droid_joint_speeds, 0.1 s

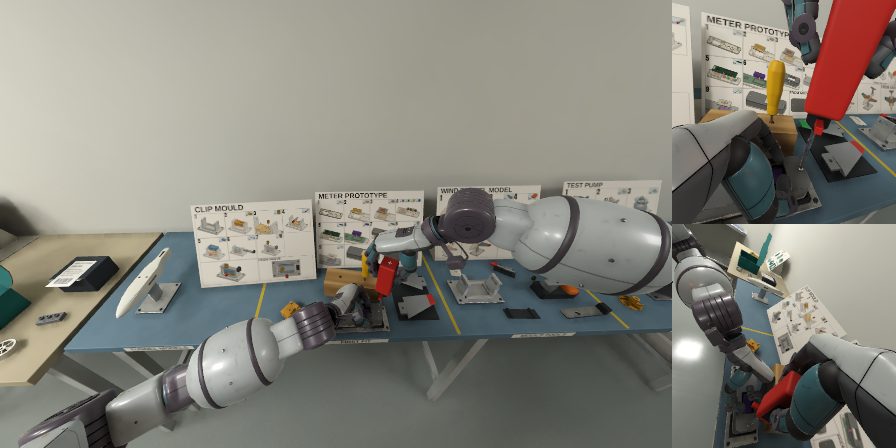R joints 80 67 -76 129 79 -52 2, 514 -151 227, 3 2 -100, 50 86 3, 36, tips 22 29 153, 29 85 154, 6 85 154. L joints 39 33 -65 120 11 -55 91, 517 -121 46, 2 -65 -76, -100 0 -3, 10, tips 25 -37 133, 26 -81 135, 9 -54 93. Torso joints 555. Base. Camera 132 -3 689, 79 -3 -61, -4 -100 0

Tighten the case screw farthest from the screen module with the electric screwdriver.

[0.00, 0.00, 0.00, 0.00, 0.00, 0.00, 0.00, 0.82, 0.000, 0.000, 0.000, 0.000, 0.000, 0.000, 0.000, 0.000, 0.000, 0.00, 0.00, 0.00, 0.00, 0.00, 0.00, 0.00, 0.88, -0.004, 0.014, 0.002, 0.000, 0.000, 0.000, 0.000, 0.000, 0.000, 0.000, 0.000, 0.000, 0.00]
